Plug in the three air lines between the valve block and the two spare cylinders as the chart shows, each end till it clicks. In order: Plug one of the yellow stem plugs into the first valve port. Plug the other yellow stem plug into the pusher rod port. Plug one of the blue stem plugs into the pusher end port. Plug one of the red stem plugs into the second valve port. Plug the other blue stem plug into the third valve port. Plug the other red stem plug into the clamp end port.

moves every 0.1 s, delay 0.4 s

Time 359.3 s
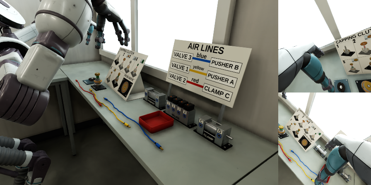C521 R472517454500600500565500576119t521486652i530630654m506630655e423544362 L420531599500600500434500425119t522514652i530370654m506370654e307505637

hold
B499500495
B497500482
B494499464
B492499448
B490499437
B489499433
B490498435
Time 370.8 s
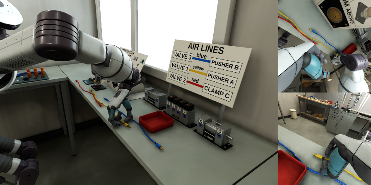C521 R482609439522595476425500434012t525536633i526581635m509554592e443506389 L450559489534497406499400503025t521465653i530419655m506419655e355540625

Rt498504501i500496501
Rt499504501
Ri501495500
Ri501495500
Ri501495500
R500505498t498502500i500496500
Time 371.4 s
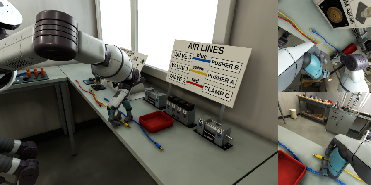C521 R482609439522595476425501434011t525536633i526580635m509554592e443506389 L450559489534497406499400503025t521465653i530419655m506419655e355540625

Rt499503500i500496500
Rt499503501i500496501
Rt499504501i500496501
Rt499504501i501496501
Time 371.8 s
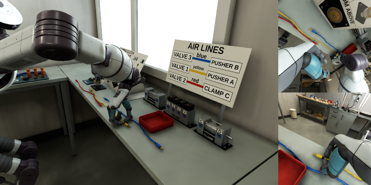C521 R482609439522595476425501434005t526539633i527574635m509554592e443506389 L450559490534497406499400503025t521465653i530419655m506419655e355540625

Rt499504501i501495500
Rt499504501i501495500
Ri500495499
Rt499502499i500497498
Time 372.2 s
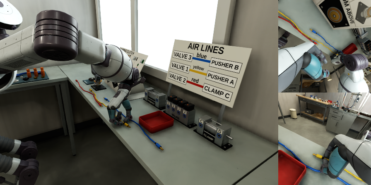C521 R482609439522595476425501434000t525541633i527569635m509554592e443506389 L450559489534497406499400503025t521465653i530419655m506419655e355540625

Rt500510495i502490493m500500497
Rt501517492i503484489m500499496
Rt502520491i504482488
Rm500500496
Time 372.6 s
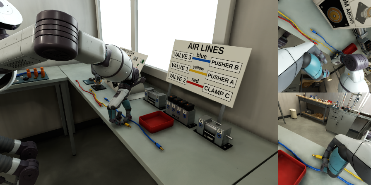C521 R482609439522595476425501434000t525543633i528565636m509554592e443506389 L450559490534497406499400503025t521465653i530419655m506419655e355540625

R500505498m500500496
Rm500500496
Rm500500496
Rm500500496
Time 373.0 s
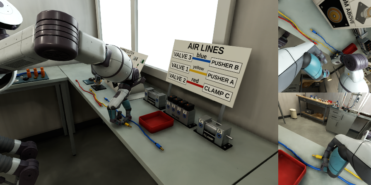C521 R482609439522595476425501434000t526544632i529563635m509554589e443506389 L450559489534497406499400503025t521465653i530419655m506419655e355540625

Rm500500496
hold
Rm500501498
R500504498m500501498
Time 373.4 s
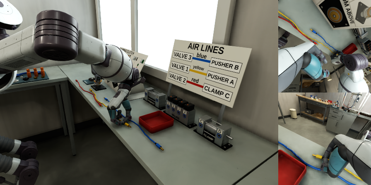C521 R482609439522595476425501434000t526545632i528563635m509554584e443506389 L450559489534497406499400503025t521465653i530419655m506419655e355540625

R500500498m500502498
R500496498
R500491499t502520490i504482487
R500486500t501516492i503484490e496487501
R500481501t501512494i503488492m500500499e495480505
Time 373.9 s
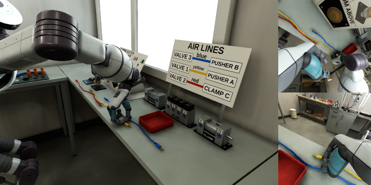C521 R482609439522595476425501434000t526545632i528563635m509555580e443506389 L450559489534497406499400503025t521465653i530419655m506419655e355540625

R500479501t500509496i502490494e494481503
R500486500
hold
Rm500500501
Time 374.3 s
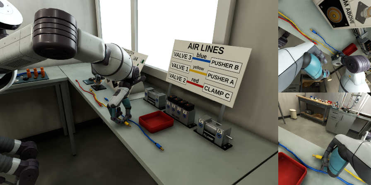C521 R482606438521595476425500434000t525545633i528564636m509556578e442503389 L450559489534497406499400502025t521465653i530419655m506419655e355540625

Rt500510495
hold
hold
hold
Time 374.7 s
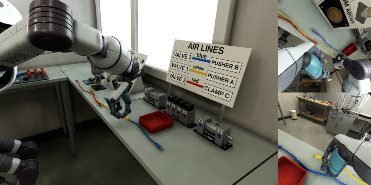C521 R482600439522595476425500434000t525545634i528564636m509556577e440498389 L450559489534497406499400503025t521465653i530419655m506419655e355540625

R502499501
R511495506497499497500
R522490512494498494500
R536484519490496490500
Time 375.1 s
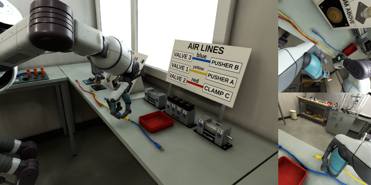C521 R482600439521595476425500434000t525545634i528564636m509556578e441499389 L450559489534497406499400503025t521465653i530419655m506419655e355540625

R545480523488493488500
R546481520490486488500t500511495i502489493e508489539
R540486513493478489500t501513494i503487492e501491518
R528492502498473492500t501515492i503486490
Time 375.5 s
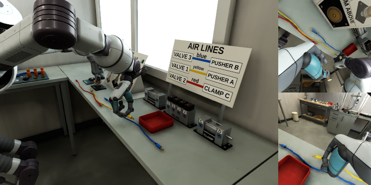C521 R487598441526593472426500433000t525545634i528564636m509556578e442496395 L450559489534497406499400502025t521465653i530419655m506419655e355540625

R517497496501470495500t501517491i502484488
R512499494503469497500t502519489i504482487
R510500494503469498500t502521489i505481486 L500500499
R509501495503470499500 L505503495
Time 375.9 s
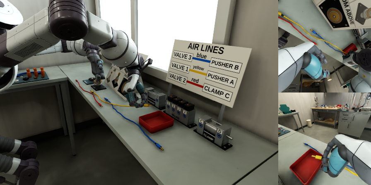C521 R506591449546583468440501420000t526545634i529564636m509556578e445492410 L450559490534497406499400503025t521465653i530419655m506419655e355540625

R508502495503470500500e480507450 L510507490
R509502495503470500500t502520488e478513446 L515511483
R509502494504470500500 L519514477
R508503495504471500500 L523517472
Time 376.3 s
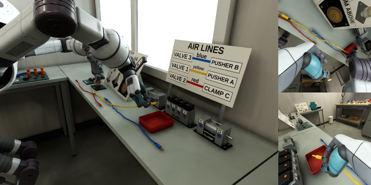C521 R513589448558581493480506402000t525545634i528564636m509556578e440488398 L450559489534497406499400503025t521465653i530419655m506419655e355540625

R508504497503473501500 L525519470e529506472
R508507499501480505500 L526520470e528506471
R508510501498488510500 L526518472e527507470
R508512504496494512500 L524517475e523508473
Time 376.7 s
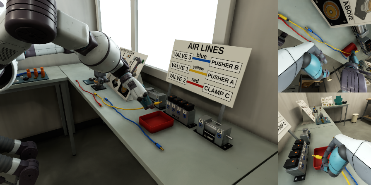C521 R517590448555581520522510403000t525546634i528564636m509556578e431493378 L456563483533497406499400503025t521465653i530419655m506419655e362542620

R507512505495498513500 L520515479e518507478
R505511504495500513500 L515511484e514505482
R504509503495500511500 L510507488e509502488
R502505502497500506500 L505503494
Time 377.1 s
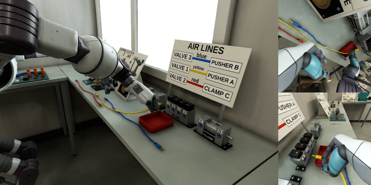C521 R520592448543583535547513412000t525546634i528564636m509556578e427497368 L465570472533497406499400502025t521465653i530419655m506419655e374546608

Rt501519489i504482487 L501501498500500500500
Rt501515492i503485490m500500499
Rt500511495i502489493m500500498
Rt500510495m500500499
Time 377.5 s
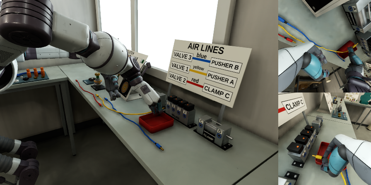C521 R522598449524593529546515413000t525546634i528564636m509556578e432493378 L474576463533497406499400503025t521465653i530419655m506419655e380549601

hold
Rm500500501
hold
Rm500500501
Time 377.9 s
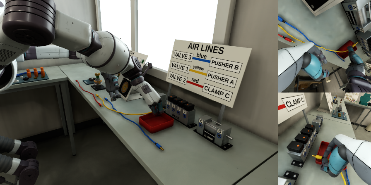C521 R522598450523593528546515412000t526545634i529564636m509556577e432493379 L474576462533497406499400503025t521465653i530419655m506419655e380549600

hold
hold
R501500501500501501500
R502499503499503502500
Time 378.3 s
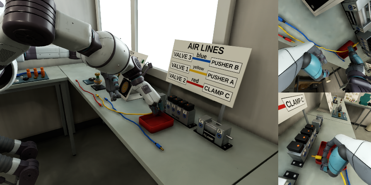C521 R522599450523593528546515412000t527545634i531564637m509556577e432493379 L474576463533497406499400503025t521465653i530419655m506419655e380549600

R502499504498505503500
R501499505498505503500
R502499504498505503500
R502499504498505503500
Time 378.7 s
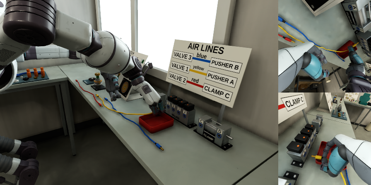C521 R522598450522594527545515412000t527545634i531564637m509556578e433493379 L474576462533497406499400503025t521465653i530419655m506419655e380549600

R502499503498505504500
R501500503498504503500
R501499503498503502500
R500499501499501501500
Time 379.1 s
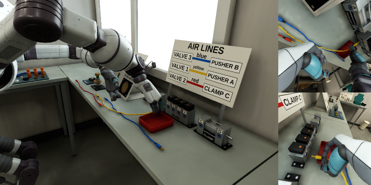C521 R523598451521595524538514409000t527545634i531564637m509556578e435491385 L474576463533497406499400503025t521465653i530419655m506419655e380549600

hold
hold
hold
hold
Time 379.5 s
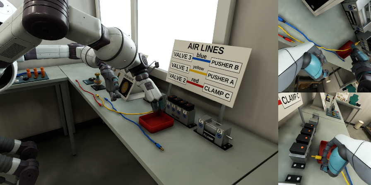C521 R523598452518596520532513406000t527545634i531564637m509556578e437490391 L474576463533497406499400503025t521465653i530419655m506419655e380549600

R503502502501501499500
R505503504502502498500
R506502504501502498500
R507500504
R505499503
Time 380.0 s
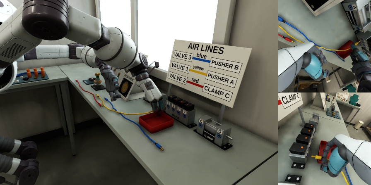C521 R523598452518596520532513406000t527545634i531564637m509556578e437490391 L474576462533497406499400503025t521465653i530419655m506419655e380549600

R503500502
R503500501
R504500502
hold
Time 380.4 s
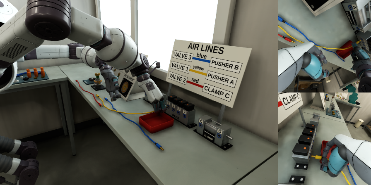C521 R525599454520596521530514406000t527545634i531564637m509556578e439490393 L474576462533497406499400503025t521465653i530419655m506419655e380549600

hold
hold
R504500502
R508500505
